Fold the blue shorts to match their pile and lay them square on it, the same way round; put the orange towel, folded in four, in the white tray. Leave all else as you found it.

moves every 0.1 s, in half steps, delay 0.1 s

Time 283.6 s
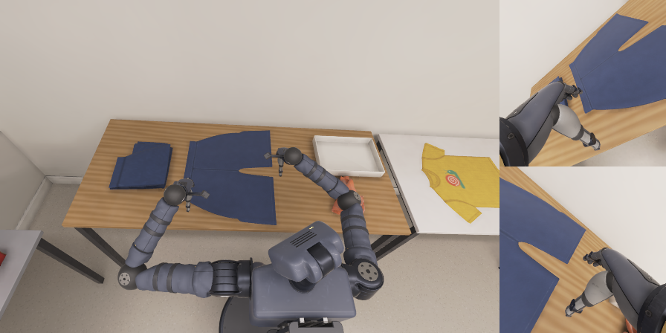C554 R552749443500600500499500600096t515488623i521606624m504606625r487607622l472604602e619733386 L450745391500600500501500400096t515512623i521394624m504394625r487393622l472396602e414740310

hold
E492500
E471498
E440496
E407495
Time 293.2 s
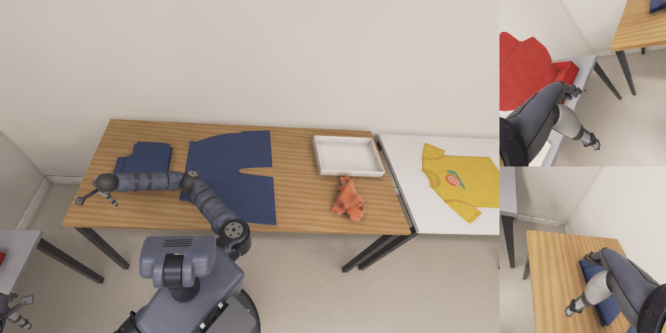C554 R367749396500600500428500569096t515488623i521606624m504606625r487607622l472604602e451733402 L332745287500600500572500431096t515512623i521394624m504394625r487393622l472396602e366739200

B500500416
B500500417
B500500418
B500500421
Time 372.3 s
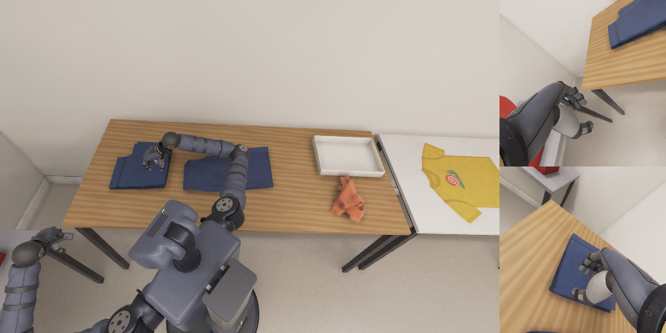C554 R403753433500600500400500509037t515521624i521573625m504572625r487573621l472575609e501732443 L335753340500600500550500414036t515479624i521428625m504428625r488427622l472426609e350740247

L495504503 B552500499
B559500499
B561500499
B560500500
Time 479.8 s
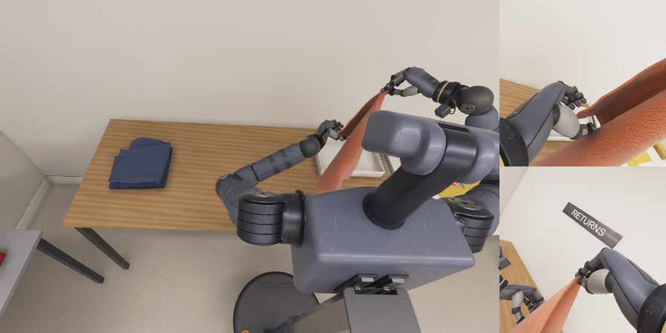C554 R616621423462579548451439562000t514545624i522553627m503545623r487547621l472549609e695653353 L604681435593533516517500401044t515482625i521423626m504424626r488423622l473422609e493689370

hold
hold
hold
hold
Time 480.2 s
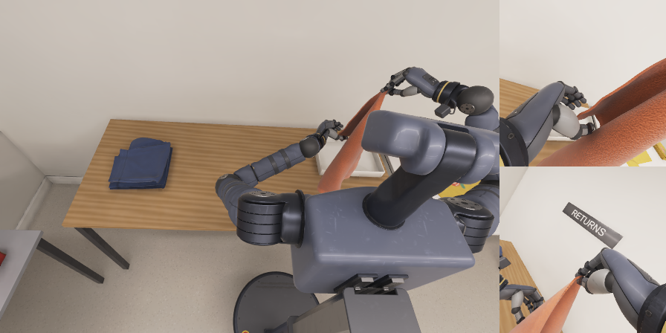C554 R616621423462579548451439562000t514545624i522553627m503545623r487547621l472549609e695653353 L604681435593533516517500401044t515482625i521423626m504424626r488423622l473422609e493689370

Lt500494500i500507500m500506500r500505500l500505500
hold
Lt500494500i500507500m500506500r500505500l500505500
Lt500495500i500507500m500506500r500505500l500505500
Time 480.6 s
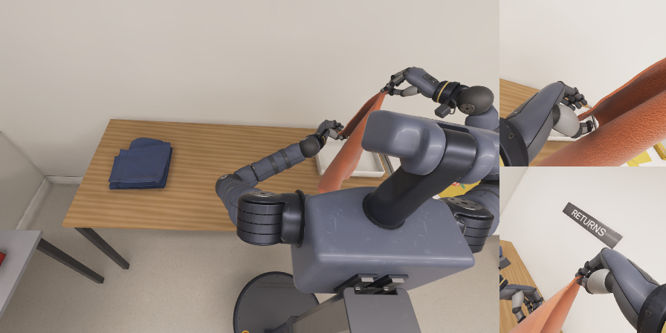C554 R616621423462579548451439562000t514545624i522553627m503545623r487547621l472549609e695653353 L604681435593533516517500401033t515477625i521429626m504429626r488427622l473426609e493689370

Lt500495500i500507500m500506500r500505500l500505500
Lt500495500i500508500m500506500r500506500l500505500
Lt500495500i500508500m500506500r500506500l500505500
Lt500495500i500508500m500506500r500506500l500505500
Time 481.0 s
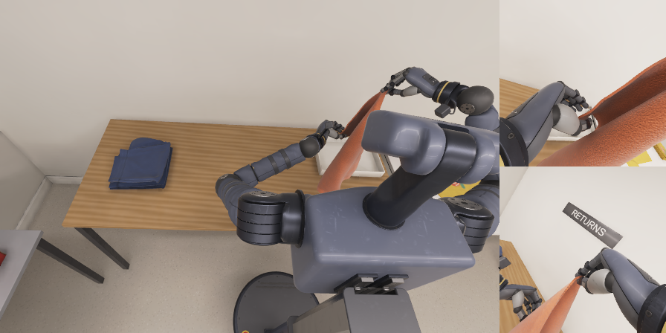C554 R616621423462579548451439562000t514545624i522553627m503545623r487547621l472549609e695653353 L604681435593533516517500401021t515472625i521437626m504435626r488433622l473431609e493689370

Lt500495499i500508499m500506499r500506500l500505500
Lt500495500i499508499m500506500r500506500l500505500
Lt500495500i499506499m500505500r500506500l500505500
Li500506499m500505500r500506500l500505500
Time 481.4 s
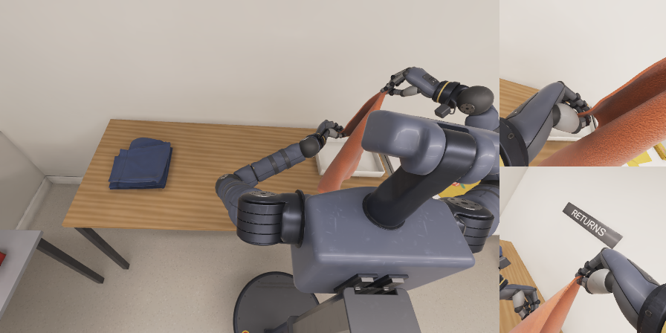C554 R616621423462579548451439562000t514545624i522553627m503545623r487547621l472549609e695653353 L604681435593533516517500401007t516466624i521447626m504443625r488440622l472438609e493689370

Lt499494500m500506500r500506500l500505500
Lt499493499m500506499r500506500l500505500
Lt499495499i499505498m500506499r500506500l500505500
Lt501483494i498511496m500505497r500505499l500507500
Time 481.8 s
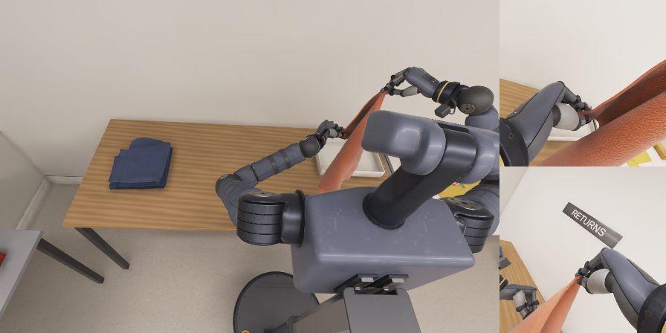C554 R616621423462579548451439562000t514545624i522553627m503545623r487547621l472549609e695653353 L604681435593533516517500401002t515465626i522448626m504449626r488449622l472445609e493689370

Lt503469486i497518492m501508495
Lt505457477i497525487m501511493
hold
Li495525488
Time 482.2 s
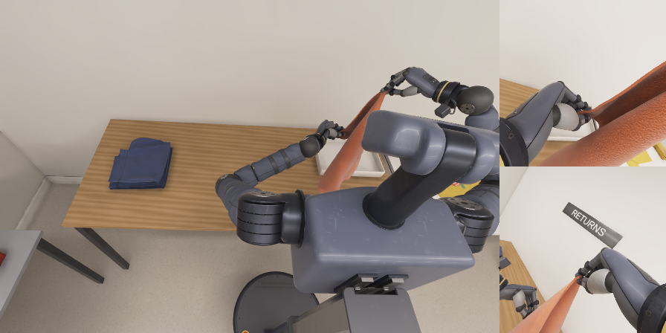C554 R616621423462579548451439562000t514545624i522553627m503545623r487547621l472549609e695653353 L604681435593533516517500401000t514462625i523448626m502450625r488453621l472451609e493689370

hold
hold
hold
hold
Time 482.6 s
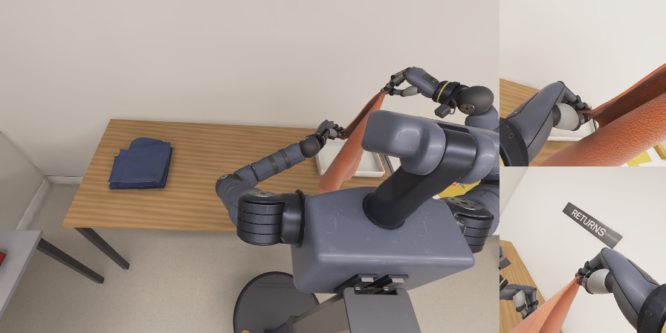C554 R616621423462579548451439562000t514545624i522553627m503545623r487547621l472549609e695653353 L604681435593533516517500401000t514462625i521448626m502450625r488453621l472451609e493689370

hold
hold
hold
hold
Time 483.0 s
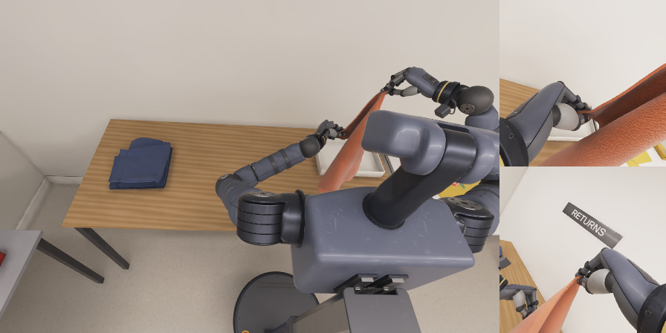C554 R616621423462579548451439562000t514545624i522553627m503545623r487547621l472549609e695653353 L604681435593533516517500401000t514462625i521448626m502450625r488453621l472451609e493689370

hold
hold
hold
hold
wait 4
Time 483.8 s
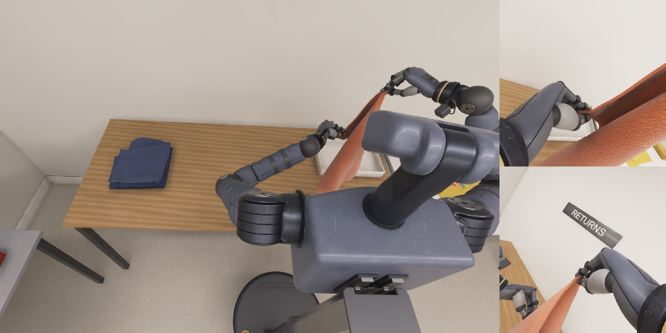C554 R616621423462579548451439562000t514545624i522553627m503545623r487547621l472549609e695653353 L604681435593533516517500401000t514462625i521448626m502450625r488453621l472451609e493689370

hold
hold
hold
hold
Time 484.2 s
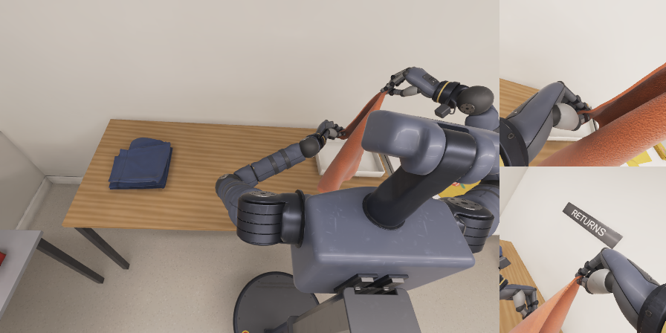C554 R616621423462579548451439562000t514545624i522553627m503545623r487547621l472549609e695653353 L604681435593533516517500401000t514462625i521448626m502450625r488453621l472451609e493689370

hold
hold
hold
hold
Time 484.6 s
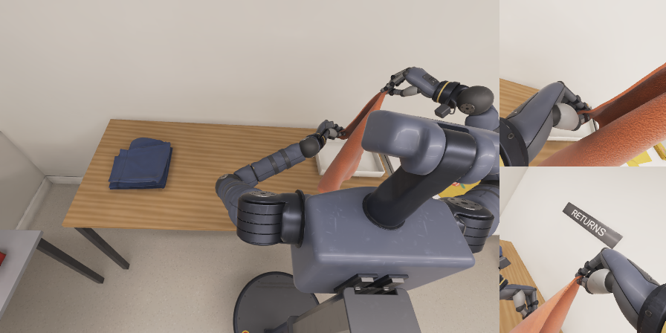C554 R616621423462579548451439562000t514545624i522553627m503545623r487547621l472549609e695653353 L604681435593533516517500401000t514462625i521448626m502450625r488453621l472451609e493689370

hold
hold
R495498497502498500500 L492496502500502502500e486486509
R490498494502496498500 L484492503503504503500
R486500493501494496500 L480490502503506505500
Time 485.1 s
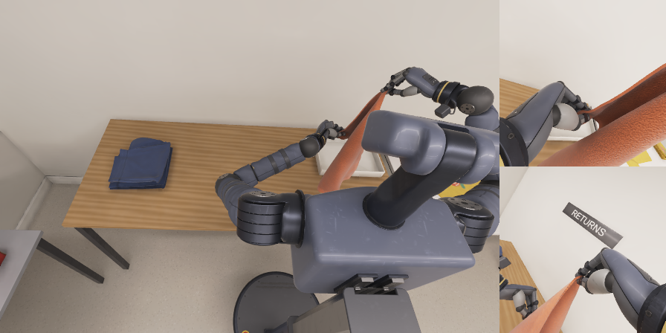C554 R616621423462579548450439562000t514545624i522553627m503545623r487547621l472549609e695653353 L603681435593533516516500401000t514462625i521448626m502450625r488453621l472451609e492688370

R484500493501494496500 L478492503501506506500
R484498493502494498500 L479492505502506508500
R484498493502494498500 L477492505504506507500
R484498491501494496500 L475492506504506507500
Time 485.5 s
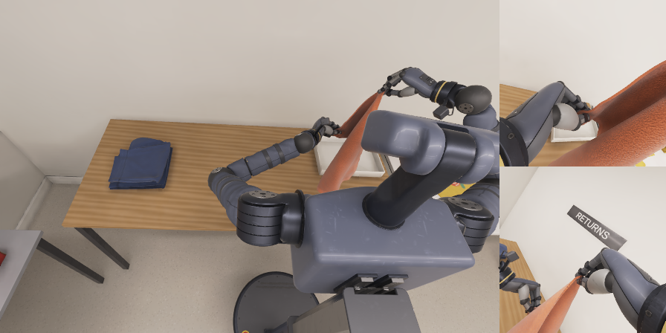C554 R613621422462580547446440559000t514545624i522553627m503545623r487547621l472549609e694653355 L599679436592537512512503401000t514462625i521448626m502450625r488453621l472451609e487683373

R481498490501492496500 L473490506504506507500
R479498488503492495500 L469488507504508509500
R477500489503492493500 L467486507505508511500
R475498489503490493500 L462484506505508511500
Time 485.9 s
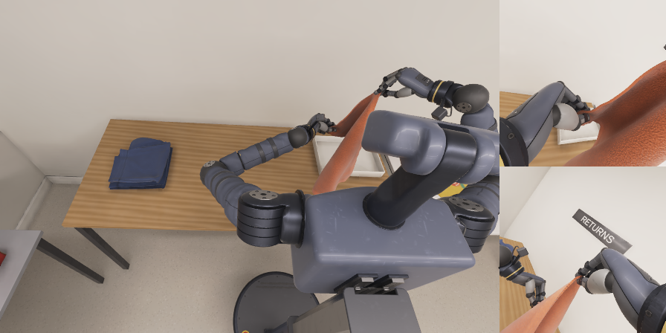C554 R609621420462580546441441555000t514545624i522553627m503545623r487547621l472549609e693652358 L593677437590542509507506400000t514462625i521448626m502450625r488453621l472451609e480676375

R473498488503488493500 L461482507505510511500e455442510
R470498486503488493500 L459482509505512513500
R468498485503488493500 L455480510505512515500
R466498485502486491500 L451478509505512515500
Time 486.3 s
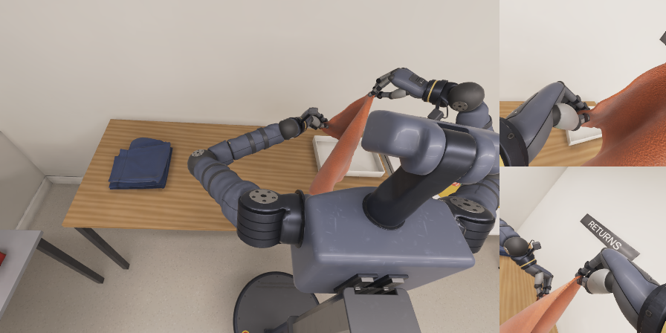C554 R603621417462581544434443549000t514545624i522553627m503545623r487547621l472549609e690651362 L584674438586550505499510401000t514462625i521448626m502450625r488453621l472451609e471665377

R465498483504486491500 L448474507507514515500
R463496482504486491500 L446472508508514517500
R461496480504484491500 L444470508508514519500
R459498481504482491500 L444468506506516519500
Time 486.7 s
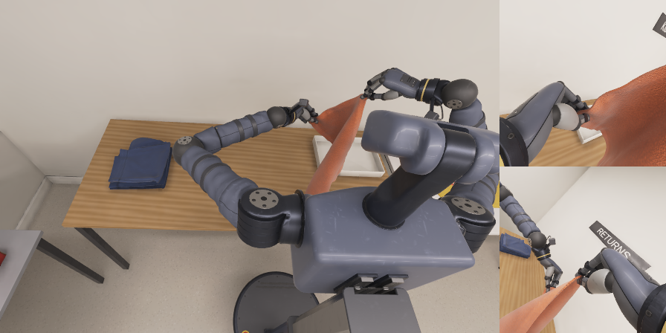C554 R596621413463583543426446540000t514545624i522553627m503545623r487547621l472549609e686650368 L573669440580560500488515402000t514462625i521448626m502450625r488453621l472451609e462650376

R457498481504482489500 L442466507506516519500
R454496479504482489500 L442464507509516521500
R454498477504482489500 L442464505509518521500
R454498477504482489500 L441462503509518521500
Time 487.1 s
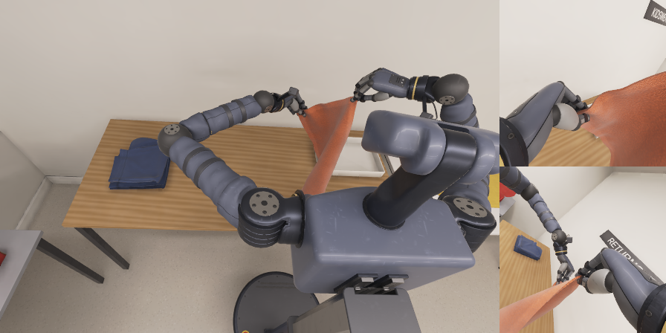C554 R586620409464584540417452528000t514546623i523553627m503545623r487547621l472549609e680647375 L560662442570571495475518405000t514462625i521448626m502450625r488453621l472451609e455636373

R452496478506482488500 L441460503509518521500e482472484
R452498478506480488500 L443458501509518523500
R454498479504480491500 L441458501509518523500
R454498479504482491500 L445458500509518521500
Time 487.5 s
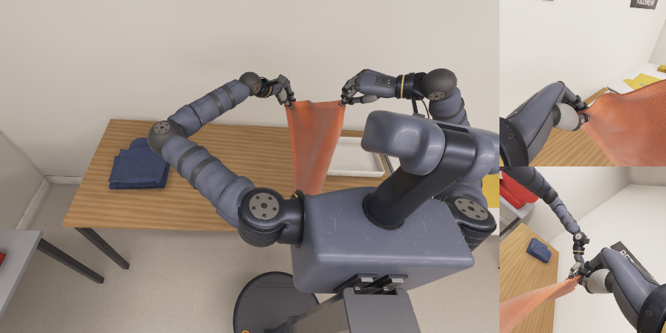C554 R576620404467586539410459514000t514546623i523553626m503545623r487547621l472549609e672643382 L546654442557582492461519410000t514462625i521448626m502450625r488453621l472451609e452630369

R454498477504482489500 L447458500509516521500
R456498477504482489500 L446458498509516521500
R456496479504482489500 L448460497507516521500
R459496481504482491500 L452460496506516519500
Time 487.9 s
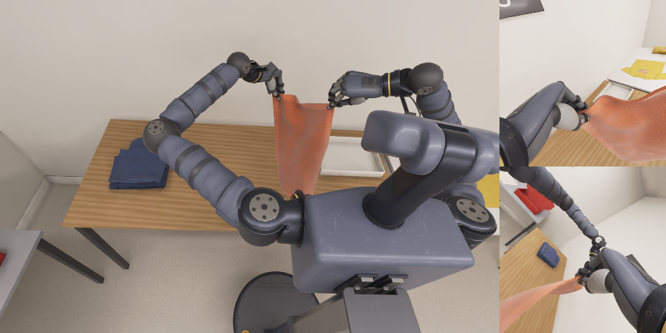C554 R566620400468587537406466500000t514546623i523553626m503545623r487547621l472549609e663639388 L534645442543590491447517417000t514462625i521448626m502450625r488453621l472451609e450626367

R461498480504484491500 L456460496508516519500
R461498482504486491500 L458462495508514519500
R463498482504486491500 L460462495506512517500
R465498483505486493500 L464464494505512515500e501472496
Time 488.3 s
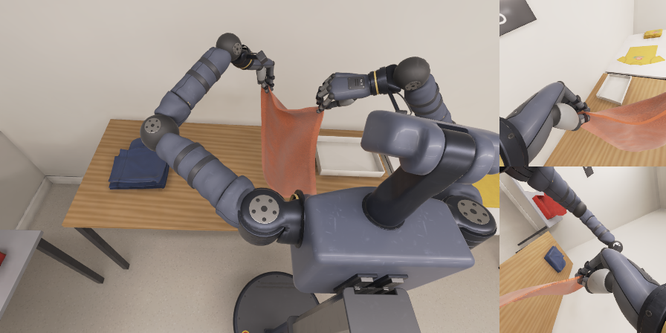C554 R557619396470589535404473488000t513547623i523553626m503545623r487547621l472549609e654634392 L523637441529595492436513425000t514462625i521448626m502450625r488453621l472451609e450622367

R468498485503486493500 L468468493505512515500e501476496
R472498486503488493500 L470470492505512513500
R474498485503488493500 L472472494505510513500
R475498487503490493500 L474472494505510511500
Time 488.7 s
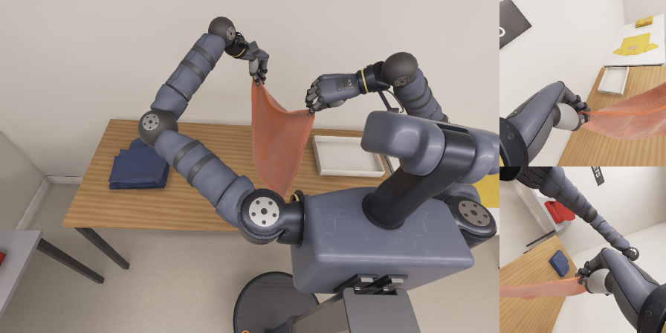C554 R550619392472590535405479478000t513547623i523553626m503545623r487547621l472549609e646630394 L515630440518598494428509431000t514462625i521448626m502451625r488453621l472451609e450618366

R477498489503492495500 L476474493505508511500
R479500488503492495500e480482502 L480478494504508509500
R481500490501492496500e488478501 L482480494504506509500
R484498491501492496500e492476500 L484480493504506507500
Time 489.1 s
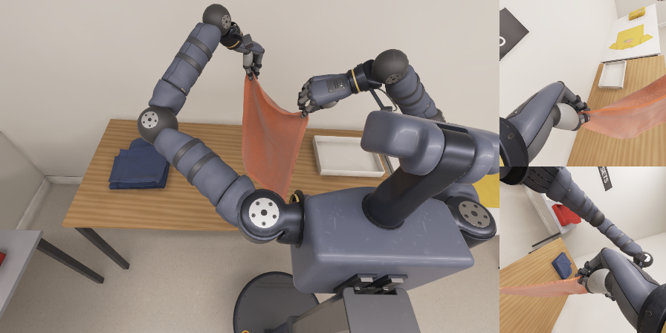C554 R545619390474590535406484471000t513547623i523553626m503545623r487547621l472549609e640627396 L509625439510599497423505436000t514462625i521448626m502451625r488453621l472451609e451615366

R486498493502494498500e494478499 L485482495502506508500
R486500493502494498500e492484500 L487486495502506508500
R486500493502494498500e486490501 L488486494504504507500
R488498494502494498500 L488486494503504505500
